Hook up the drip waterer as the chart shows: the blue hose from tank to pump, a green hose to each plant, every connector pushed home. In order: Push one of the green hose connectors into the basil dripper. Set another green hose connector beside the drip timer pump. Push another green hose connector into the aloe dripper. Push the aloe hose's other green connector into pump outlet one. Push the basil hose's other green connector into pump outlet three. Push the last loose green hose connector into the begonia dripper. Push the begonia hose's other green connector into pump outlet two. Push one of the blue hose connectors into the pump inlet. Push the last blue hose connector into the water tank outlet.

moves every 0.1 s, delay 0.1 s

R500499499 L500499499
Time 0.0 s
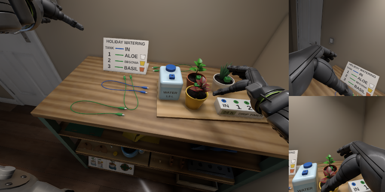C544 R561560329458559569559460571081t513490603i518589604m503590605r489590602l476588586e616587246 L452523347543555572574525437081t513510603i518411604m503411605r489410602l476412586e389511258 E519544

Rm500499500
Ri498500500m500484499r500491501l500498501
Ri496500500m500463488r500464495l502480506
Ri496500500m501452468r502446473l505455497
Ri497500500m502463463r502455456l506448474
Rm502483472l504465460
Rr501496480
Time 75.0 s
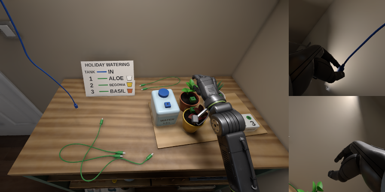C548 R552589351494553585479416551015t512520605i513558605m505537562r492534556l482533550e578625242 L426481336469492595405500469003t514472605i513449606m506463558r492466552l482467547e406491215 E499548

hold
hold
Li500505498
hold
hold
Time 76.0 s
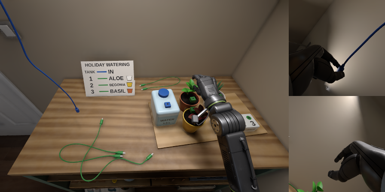C548 R552589351494553585479416551015t512520605i513558605m505537562r492534556l482533550e578625242 L426481336469492595405500469003t513472604i513450606m506463558r492465552l482467547e406491215 E499548

Li501510497m500500497r500500498l501499498
Lr500500498
Lt501492498l500499498
Li501509497r499499499
Lt501493498i501508498
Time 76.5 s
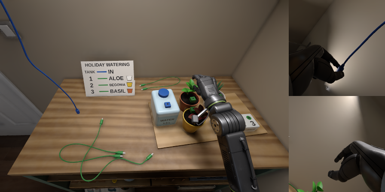C548 R552589351494553585479416551015t512520605i513558605m505537562r492534556l482533550e578625242 L426481336469492595405500469002t513471604i513449606m506463554r492465549l482465544e406491215 E499548

Ll500501501
Li501507498m500500501
Lr500500501
Lt500495499i501506498
Lm500500501r500501502l501500501
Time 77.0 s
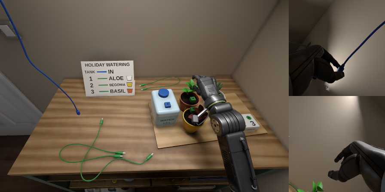C548 R552589351494553585479416551015t512520605i513558605m505537562r492534556l482533550e578625242 L426481336469492595405500469003t513471604i513449606m506463555r491464549l482466544e406491215 E499548

Lm500500502
Lt501494498
hold
hold
Lt500493498l500500501
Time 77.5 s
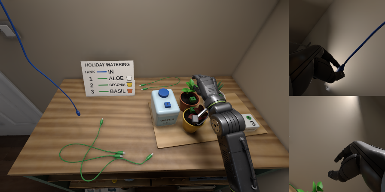C548 R552589351494553585479416551015t512520605i513558605m505537562r492534556l482533550e578625242 L426481336469492595405500469003t513472604i513450606m506463557r491465550l482466545e406491215 E499548

Lt500492498i501507498
Lt500491498i501508498m500500499r500500499l500500499
Lm500500498
Lt500492498
Lt500495498i501507498
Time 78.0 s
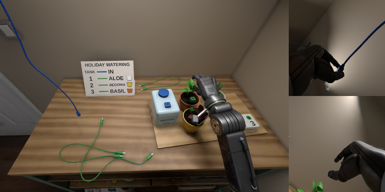C548 R552589351494553585479416551015t512520605i513558605m505537562r492534556l482533550e578625242 L426481336469492595405500469003t513471605i513449606m506463556r491465550l482466545e406491215 E499548

Li501506498
Lm500500501l500500501
Lr500500501
Lt501493498
Lt501491498i501508498
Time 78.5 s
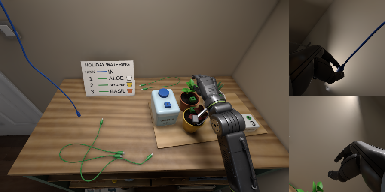C548 R552589351494553585479416551015t512520605i513558605m505537562r492534556l482533550e578625242 L426481336469492595405500469003t513472604i513450606m506463556r491465550l482466545e406491215 E499548

Li501509497m500500499r500499499l501500499
Lr500499498
Lt501492498m500500498
Lt501492498i501507498
Lt501493498m499500500
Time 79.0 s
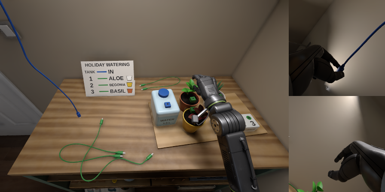C548 R552589351494553585479416551015t512520605i513558605m505537562r492534556l482533550e578625242 L426481336469492595405500469003t513472605i513450606m506463555r491464549l482466545e406491215 E499548

Li501506499
Lm500500501r500500501
Lt500495498i501506498m500500501l500500501
Lt500495499m500500502r500501501
Lr500501501
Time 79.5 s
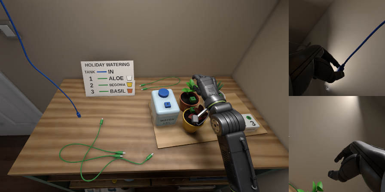C548 R552589351494553585479416551015t512520605i513558605m505537562r492534556l482533550e578625242 L426481336469492595405500469003t513471604i513449606m505463555r492465549l482466545e406491215 E499548

hold
Lt501493498
hold
L498501498
L489506494t500494498e490510495
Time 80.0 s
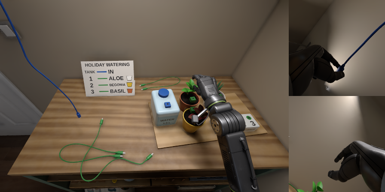C548 R552589351494553585479416551015t512520605i513558605m505537562r492534556l482533550e578625242 L426481336469492595405500469003t513472605i513449606m505463557r492466550l482466545e406491215 E499548

L478513489e486516489
L466520483500496500500t500493498i501507498e483522482
L457526479500492500500i501508498m500500499e483525477
L452530477500487500500t501490497i502510497m500500498r500499499l500500499e481530475
L449532477500484500500t501489497i502511497r500499498l500499498e480534475
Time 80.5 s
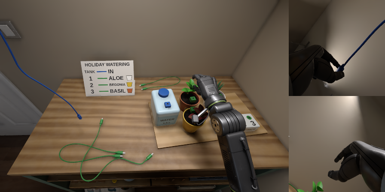C548 R552588351494553585479416551015t512520605i513558605m505537562r492534556l482533550e578625242 L417487332466491594406500466003t513472604i513449606m505463557r492466550l482466545e401497210 E499548

L449535478500482500500t501488496i502512496m500500498e478539478
L449538482499481500500t501487496i501513496m500500498r500499498e474545484
L453544492499481500500t501488496r500499498e465554498
L460550505499481500500t501489496i502512496m500499498l500500499
L472553521498483499500t501490497i502510497
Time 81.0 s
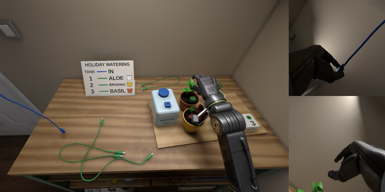C548 R552588351494553585479416551015t512520605i513558605m505537562r492534556l482533550e578625243 L395501324445491583416501445002t513471604i513450606m505463554r492464548l482465543e390515202 E499548

L483553534498486498500t501492498i502508498
L493552543496490497500t501493498i501507498m500501501r500501501l501500501
L498550546496493496500t501494498i500506498m500501502
L500550547495495496500t501495499i500506498m500501503r500501502l501501502
L500550547495496495500t501496499i500505498m500500503r500501503l500501502
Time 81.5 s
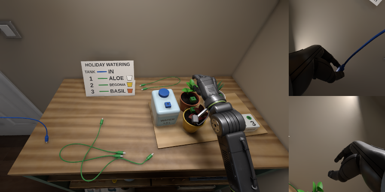C548 R552588351494553585479416551015t512520605i513558605m505537562r492534556l482533550e578625242 L387522336432495573427501432003t513471604i514449606m505463553r492464548l482465543e376535219 E499548

L502551546494497495500t501495499m500500503l500501502
L505552545494497494500t501492498i501507498
L513553541494497494500t500489497i501509498m500500499r500500499
L521555536494497494500t501487496i502512497m500500498l500499499
L530555529494497495500t500489496i502512496r500500498l500499498
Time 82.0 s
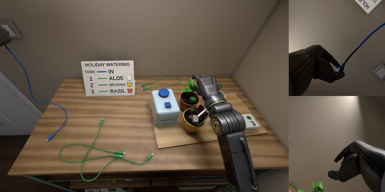C548 R552588351494553585479416551015t512520605i513558605m505537562r492534556l482533550e578625242 L387543355429506570430501428003t513471605i513449606m505463557r492465550l482466546e373551241 E499548

L537554523494497495500t501492497i502510496m500500498r500499498
L542552517494499494500t500496499i501506498m500500499
L545550513492502493500m500500501r500500501l501500501
L546548510489507492500t500494499
L546547509487511490500t501493498m500500502
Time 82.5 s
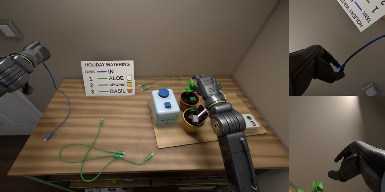C548 R552588351494553585479416551015t512520605i513558605m505537562r492534556l482533550e578625242 L401565365428518567432500427003t513472605i513450606m505463554r492465548l482465544e377567257 E499548

L546548507485515489500l500501501
L546548506484516488500
L546548504484517488500t500494498i501507498
L546547501484516488500t500493498
L545547498484516488500t500492498i501508498m500500499l500499499
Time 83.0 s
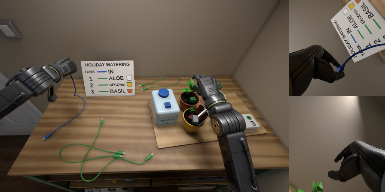C548 R552588351494553585479416551015t512520605i513558605m505537562r492534556l482533550e578625242 L420586369445541573420497441003t513471605i513449606m506463556r492465550l482466545e382575264 E499548

L545547495484517489500t501490497i502510497r500499499
L541544494484518491500i501510497m500500498
L538540493484519493500t501492497r500499498l500500499
L534536493485520495500t501493498i501508498
L531532493486521497500
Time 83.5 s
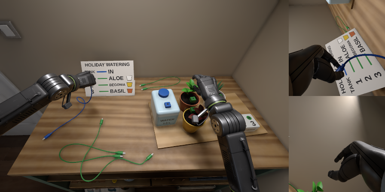C548 R552588351494553585479416551015t512520605i513558605m505537562r492534556l482533550e578625242 L437605368469563571408498462002t513471604i513449606m506463555r492464549l482466544e386578269 E499548

L528530494487521499500r500500501
L528529494487522499500
L527529494486522500500t501494498i500507498m500500501l501500501
L528529495486522500500i500505498r500501501
L528530495487522500500t501496499m500500502r500501501l501500502
